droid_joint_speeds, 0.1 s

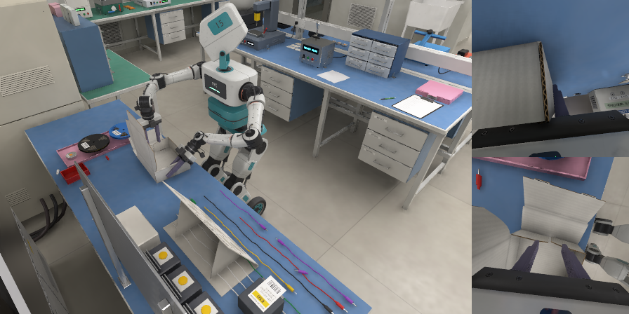R joints 88 13 -83 66 85 -95 -40, 551 -67 879, 1 0 -100, -100 -4 -1, 59. L joints 72 46 -96 111 14 -59 85, 606 171 827, 82 -8 -56, 10 100 0, 14. Torso joints 294. Base. Camera 1125 1333 1909, -51 -60 -62, -76 65 0

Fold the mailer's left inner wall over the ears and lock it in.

[0.20, 0.08, 0.12, 0.19, 0.08, -0.25, 0.11, 0.57, 0.00, 0.01, 0.00, 0.03, -0.02, -0.02, 0.01, 0.90, 0.001, 0.000, 0.000, 0.00]
